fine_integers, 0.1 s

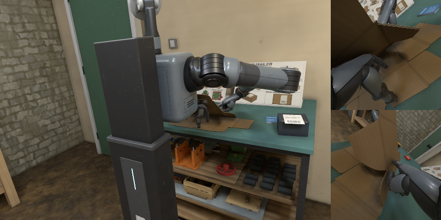R 532 -134 27, 1 3 -100, -7 100 3, 0, tips 30 82 86, 34 150 86, 6 44 75, -13 40 66. L 405 -24 18, 1 -1 -100, -100 2 -1, 54, tips 17 2 123, 28 -94 126, 6 -44 75, -13 -40 67. Base. Camera -665 -506 482, 79 53 -30, 53 -84 -10
53249,-13416,2665,-1130,31255,416,0,2959,8178,8579,3430,14999,8645,560,4393,7486,-1312,4034,6641,40490,-2355,1764,22002,-22380,239,5426,1706,183,12339,2787,-9415,12573,560,-4371,7515,-1311,-4032,6686,0,0,0

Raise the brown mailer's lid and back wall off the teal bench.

53424,-13384,2281,-1236,31271,353,0,2962,8175,8552,3330,14499,9345,560,4401,7462,-1314,4033,6650,40364,-2363,-143,21983,-22395,-177,5288,2004,11,12430,2795,-9350,12529,560,-4373,7526,-1336,-4064,6613,3,0,2
